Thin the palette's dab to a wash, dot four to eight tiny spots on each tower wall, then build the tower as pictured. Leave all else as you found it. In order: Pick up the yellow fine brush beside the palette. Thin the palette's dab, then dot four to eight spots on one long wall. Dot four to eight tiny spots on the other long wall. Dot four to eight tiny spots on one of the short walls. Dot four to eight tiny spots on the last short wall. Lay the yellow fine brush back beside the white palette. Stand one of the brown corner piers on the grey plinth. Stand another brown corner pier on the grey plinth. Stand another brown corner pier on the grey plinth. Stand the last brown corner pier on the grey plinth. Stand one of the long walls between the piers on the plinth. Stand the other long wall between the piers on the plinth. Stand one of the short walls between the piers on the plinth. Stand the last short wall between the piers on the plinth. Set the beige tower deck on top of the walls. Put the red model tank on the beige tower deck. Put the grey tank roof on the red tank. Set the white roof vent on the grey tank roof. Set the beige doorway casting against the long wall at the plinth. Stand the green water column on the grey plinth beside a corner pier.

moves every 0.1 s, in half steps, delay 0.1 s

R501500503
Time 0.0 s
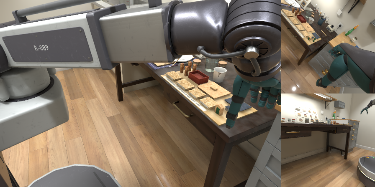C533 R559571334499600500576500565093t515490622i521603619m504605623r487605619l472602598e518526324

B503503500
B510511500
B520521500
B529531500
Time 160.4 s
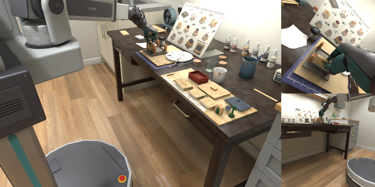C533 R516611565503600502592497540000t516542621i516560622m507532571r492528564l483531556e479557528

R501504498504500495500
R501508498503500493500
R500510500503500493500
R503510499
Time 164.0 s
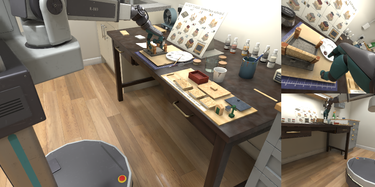C533 R525611543500600493600501509032t515513622i515585623m506535584r492530574l482531565e484555520

R557508368476556511500t500488500i500511498m500501502r500501503l500501505
R557506368476556511500t500490500i500509498
R557508368478556512500i500504499
R558510366478556512500
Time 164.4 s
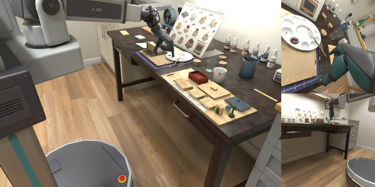C533 R536612515486597480595507469053t515499622i515599620m506536586r492532577l482532570e499556511

R557512368478556512500i500499500
R560514367478556512500
R559516369478554512500
R554518375478552512500
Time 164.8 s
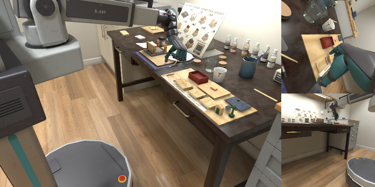C533 R547614487469592476574508433056t515496622i515599620m506536587r492532578l482533570e520559500

R550518386480546511500
R540516410484536506500
R529512436489526506500
R515508465492514503500
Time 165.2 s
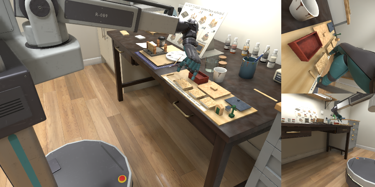C533 R557617464455586477548502412056t515496622i515599620m506536587r492532578l482533570e541565487

R507504488
hold
R502500501500500500500
hold
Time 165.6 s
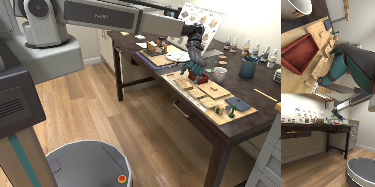C533 R558618460452585478542500409056t515496622i515599620m506536587r492532578l482533570e546567484

hold
R499506502500506500500
R498514504498512499500
R498522504498516499500
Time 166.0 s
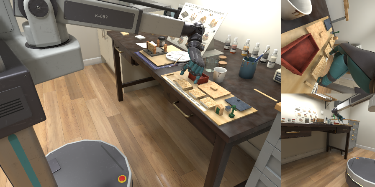C533 R558619460452585479541500409056t515496622i515599620m506536587r492532578l482533570e546568484

R497526503501516498500
R497526501501512498500
R499522502
R502516501
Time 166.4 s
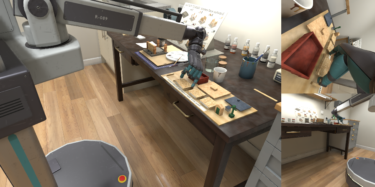C533 R557624461451585483531499405056t515496622i515599620m506536587r492532578l482533570e548572484

R502510501
hold
hold
hold
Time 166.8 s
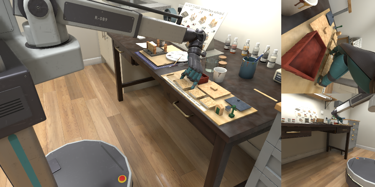C533 R558626461451585483531499405056t515496622i515599620m506536587r492532578l482533570e549574484

Rt500503500i500501500
Rt500505500i500498501
Ri500495502
Rt500505500i500492502
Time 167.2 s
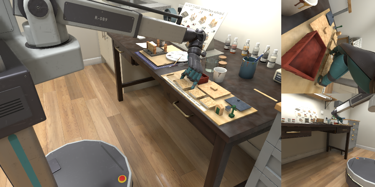C533 R558626461451585483531499405054t515498622i515599620m506536587r492532578l482533570e549574484

Rt500505501i500498501m500500499r500499499l501500500
Rt500510500i500495501m500499496r500499496l501499497
Rt500514501i501491502m500498496l501499496
Rt500513500m500498496r500499496l502499496
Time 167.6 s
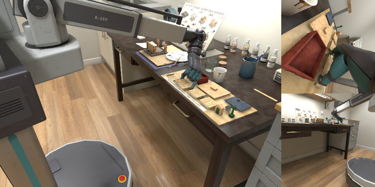C533 R558626461451585483531499405051t515500622i515597620m506536585r492531577l482532569e549574484

Rt500513500i500488502m501498496r500499496l502500496
Rm501499496r500499496l502500496
R500498500502500501500m501499496r500499496l501499496
R499492502m500499496r500499496l500499496
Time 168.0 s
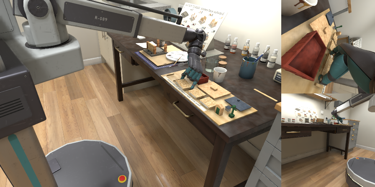C533 R558626461451585483531499405048t515502622i515597621m507533580r492530572l484531564e549574484

R498482504508494497500i501489502m500499496r500499496l500499496
R497474507516486492500m500499496r500499496
R494468510526478485500m500499496r500499496l500500498
R489466515536472481500m500500496r500500496
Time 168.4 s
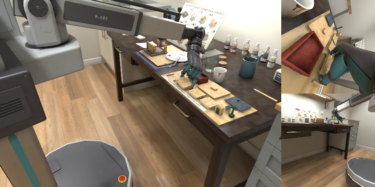C533 R557623462454588487535504406048t515502622i515597621m507532575r492529568l483530559e546569482

R488466519545466475500
R487470521550460473500
R487470521551458471500t501513500m500500498r500500497l501501500
R487474521553458472500
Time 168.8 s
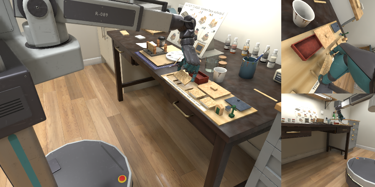C533 R555616466469595505558523422048t515502622i516597621m507532571r492529565l483530557e529556473

R491474522553458472500
R495474522553460472500
R502476522553460472500
R508478523553460472500
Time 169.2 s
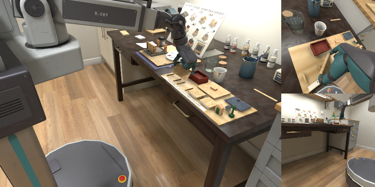C533 R553611471481592533583533455048t515502622i516597621m507532570r493529564l483531556e514551457

R507484520553460472500
R499494519553460472500
R489510517553460472500
R482528518553460472500
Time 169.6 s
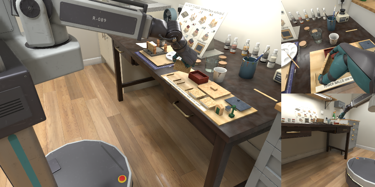C533 R554607477483578560596526493048t515502622i516597621m507532570r493529564l483531556e510556442

R480540516548466474500
R484546513539472479500
R490544509527480487500
R495538507516488494500
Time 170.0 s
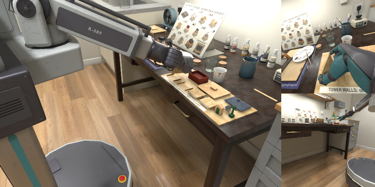C533 R549613481478558578597505523048t515502622i516597621m507532570r493529564l483531556e511575432

R500526504508494497500
R501516503
R502510501
hold
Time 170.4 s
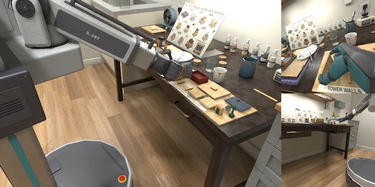C533 R549619482476553581596500529048t515502622i516597621m507532570r493529564l483531556e513583430

hold
hold
R501500503t500506500i499494501r500500499
Rt500499500i500499500r500500499l500500499
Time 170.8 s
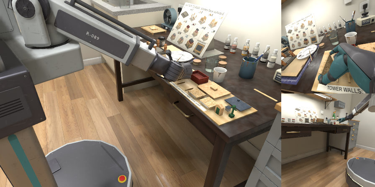C533 R549619482475553581596500529048t516502622i516597620m507532570r493529564l483531556e513584430

Ri500501500r499500500l499500500
Rr499500500l500500501
Rt500499500i500501500r500500501l501500501
R500500500r501500500l501500500
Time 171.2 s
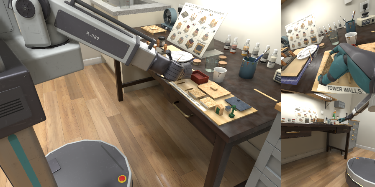C533 R548619482475553581596500529051t516500622i515599620m507532570r492529564l482531556e513584430

R500498500t500499500i500501500
R503494499r500500499
R504488495
R504480491t500497500m500501506r499500503l500501504
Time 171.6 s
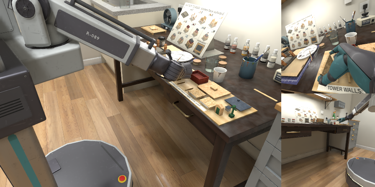C533 R548619482476553581596500529052t516499622i515600620m507532570r493529564l483531556e513583430

R505470487t500496500m500501508r499500504
R505464487t499496500m499502510r499501509l500500505
R505470489m499503509l500500506
R503480493m499502508r500502506
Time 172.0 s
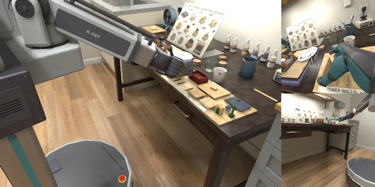C533 R549613479475553581596500529056t516496622i515600620m507533578r492529569l483532560e513578428

R503490497m500502506r500502505l499501507
R503496499l499501506
Rl500501505
hold
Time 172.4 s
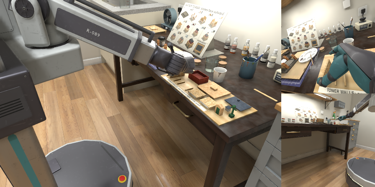C533 R550610478476553581596500529058t515494622i515600620m506536586r492531577l482532568e513576427

hold
Rl500500501
R501502503
hold
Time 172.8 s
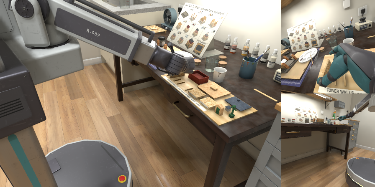C533 R550610478475553581596500529059t515494622i515600620m506536586r492531578l482532570e513576427

R501502503
hold
hold
hold
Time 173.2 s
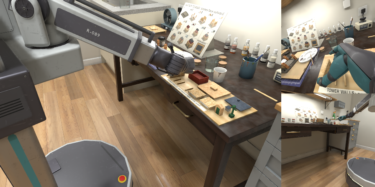C533 R550610478475553581596500529059t515494622i515600620m506536586r492531578l482532570e513576427

R501498503497504503500t500503500i500497501
R503496503491512505500t500506500i500494502
R511494505484522508500t500509500i500491502
R520494508478532512500t500511500i500490502
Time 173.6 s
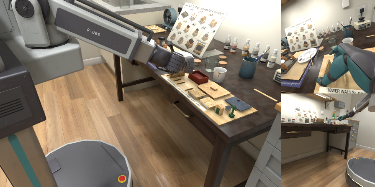C533 R550610478477555581597502525055t515497622i515597621m506536586r492531578l482532570e512574428

R530494512472540516500t500511500i500489502
R536494517469546517500t500510500i500491501
R535494521466548518500t500507500i500491501
R527496524464548518500t500506500i500491500
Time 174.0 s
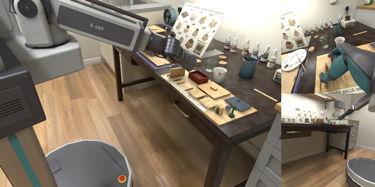C533 R556609480491568573599516497036t515510622i515584623m506536586r492531578l482532570e509565439

R510498522465550516500t500505500i500490500
R494498519465550516500t500505500i500492500
R478498512464550518500t500506500i500494500
R467500506464550518500t500507500i500494500
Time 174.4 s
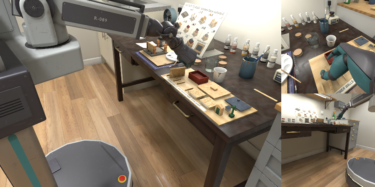C533 R558609484504583555589522459023t515517622i516573623m506536586r492531578l482532570e507556457

R461500499464550518500t500507500
R462500497466550520500t500503500
R470500498466550520500t500505500
R480502502464548519500t500503499i500496500
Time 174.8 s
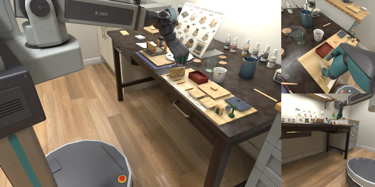C533 R551609483509595531565518426013t515524622i516567623m506536586r492531578l482532570e504552474

R491502507468544519500t501508498i501491499m500499498r500499497l501500499
R497502507473538517500t500502500i500501500m500500501r499500500l500500501
R500502504479528513500i499504500m500500501
R501502503485518509500r500500501
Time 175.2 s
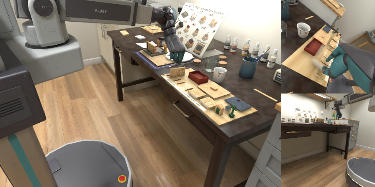C533 R548609483504600507537505407004t516530621i516562622m506536586r492531577l482532569e512553489

hold
R502502501497504503500
hold
hold
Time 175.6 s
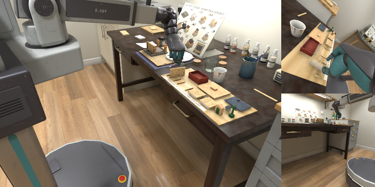C533 R548609483500600500529500404008t515528622i515567623m506536587r492531579l482532571e516554494

hold
hold
R503506499
R503514499
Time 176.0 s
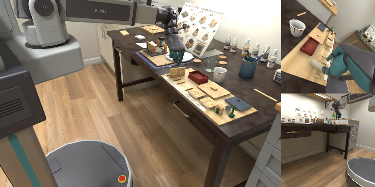C533 R548609483500600500529500404008t515528622i515567623m506536587r492531579l482532571e516554494

R503524499
R503530499
R503530499503502499500
R503524499
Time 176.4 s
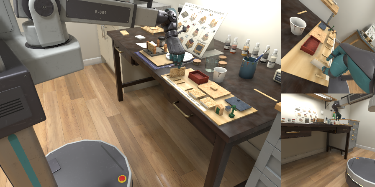C533 R548614483500600500529500404008t515528622i515567623m506536587r492531579l482532571e516558494

R502518501500500500500
R502512501
R500506500
hold
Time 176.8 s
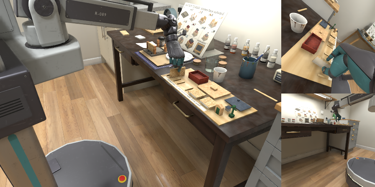C533 R548618483501600500528500404008t515528622i515567623m506536587r492531579l482532571e517561494

hold
R502500501
Rt499503500i500497500
Rt500506500i501494499
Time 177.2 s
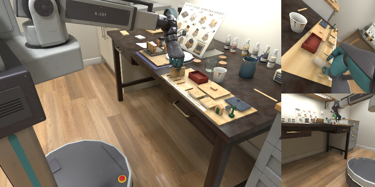C533 R548618483501600500528500404008t515528622i515567623m506536587r492531579l482532571e516561494

Rt500506500
Rt500506500
Rt500505500i500502501
Rt500504500
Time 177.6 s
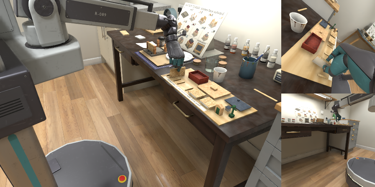C533 R548618483501600500528500404000t515534622i516561622m506536587r492531579l482532571e517561494

Rt500503500
Ri500498500
Ri500495499
hold
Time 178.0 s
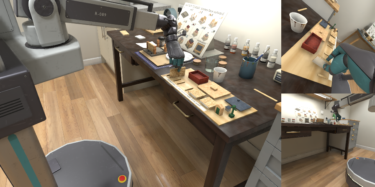C533 R548618483501600500528500404000t515538623i516564622m506536587r492531579l482532571e517561494

Ri501496499
hold
Rt500505498i500499500m500500499r500500499
Rt501512495i501493499m500499497r500499496l501500497
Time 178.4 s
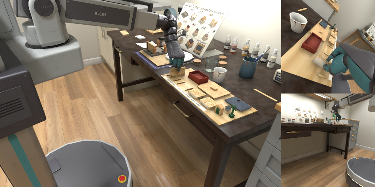C533 R548618483501600500528500404000t515538623i517559622m506536587r492531579l482532571e517561494

Rt502518492i502486496m500498496l502499496
Rt502517492i503484495m500498496r500499496
Rt502518493i503483495m500498496r500499496l502499496
Rt501517494i502484495m500498496r500499496l502499496
